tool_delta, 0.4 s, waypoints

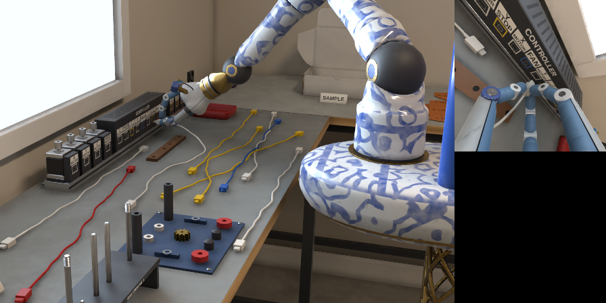R -159 465 1738, -76 58 29, 6 -38 92, 10, tips 0 -16 146, 6 4 143, -14 8 147. Base. Camera 527, 1 31 95, 100 -2 0

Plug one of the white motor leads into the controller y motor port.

R498500505506502496490t501505498i501500500m506493496 B500500500
